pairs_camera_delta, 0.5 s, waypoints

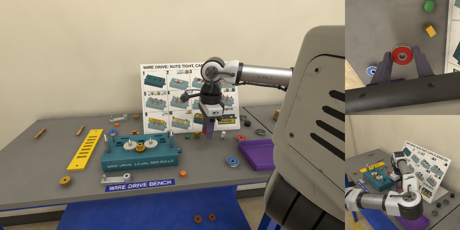R 126 61 607, 2 88 48, -11 -47 87, 38. Base. Camera 412, -1 -88 -47

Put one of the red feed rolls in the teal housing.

position x=-62 y=-22 z=-6 rotation rx=+0.1 ry=+0.0 rz=+0.0 grip=-10 | base forward=+0 left=+0 turn_left=+0.0
